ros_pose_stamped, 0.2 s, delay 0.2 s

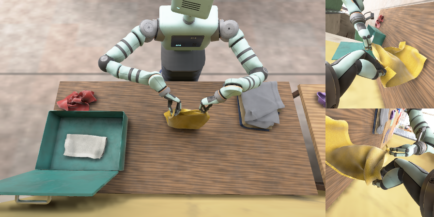R 571 -78 242, 86 1 -51, -1 100 0, 0, tips 13 29 105, 18 41 105, 3 42 105. L 550 84 242, 36 0 -93, -3 100 -1, 0, tips 10 -34 104, 17 -34 102, 4 -43 105. Base. Camera 854 -129 1135, -33 -1 -94, -1 100 -1
right_pose: {position: {x: 0.5705, y: -0.0783, z: 0.2417}, orientation: {x: -0.001, y: 0.870, z: 0.003, w: 0.494}}
right_gripper: {position: 0.0000}
right_thumb: {thumb_x: 0.0126, thumb_y: 0.0293, thumb_z: 0.1045}
right_index: {index_x: 0.0178, index_y: 0.0414, index_z: 0.1051}
right_middle: {middle_x: 0.0035, middle_y: 0.0421, middle_z: 0.1049}
left_pose: {position: {x: 0.5500, y: 0.0837, z: 0.2420}, orientation: {x: -0.015, y: 0.983, z: -0.003, w: 0.181}}
left_gripper: {position: 0.0000}
left_thumb: {thumb_x: 0.0102, thumb_y: -0.0343, thumb_z: 0.1039}
left_index: {index_x: 0.0170, index_y: -0.0338, index_z: 0.1021}
left_middle: {middle_x: 0.0041, middle_y: -0.0431, middle_z: 0.1047}
base: {forward: 0.0000, left: 0.0000, turn_left: 0.000}

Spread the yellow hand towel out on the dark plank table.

right_pose: {position: {x: 0.6090, y: -0.0777, z: 0.1987}, orientation: {x: -0.002, y: 0.879, z: 0.003, w: 0.476}}
right_thumb: {thumb_x: 0.0173, thumb_y: 0.0644, thumb_z: 0.0852}
right_index: {index_x: 0.0148, index_y: 0.0178, index_z: 0.0910}
right_middle: {middle_x: 0.0041, middle_y: 0.0303, middle_z: 0.0985}
left_pose: {position: {x: 0.5883, y: 0.0842, z: 0.1990}, orientation: {x: -0.019, y: 0.982, z: -0.004, w: 0.189}}
left_thumb: {thumb_x: 0.0173, thumb_y: -0.0666, thumb_z: 0.0848}
left_index: {index_x: 0.0150, index_y: -0.0190, index_z: 0.0925}
left_middle: {middle_x: 0.0042, middle_y: -0.0306, middle_z: 0.0983}
base: {forward: 0.0000, left: 0.0002, turn_left: 0.000}
